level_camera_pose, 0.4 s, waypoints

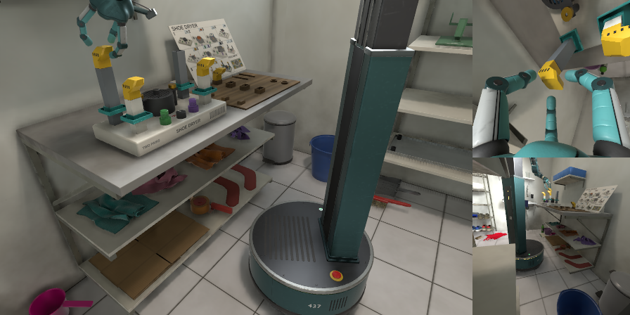R -351 115 808, -50 82 29, -16 24 -96, 56, tips 0 -37 153, 30 18 153, -32 18 153. Base. Camera 1199, -1 50 86, 100 2 0
R412529452450582529484524404056t500500500i500500500m500500500 B500500500

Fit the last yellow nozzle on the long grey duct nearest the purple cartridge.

R427520463450582530483525404054m499500500
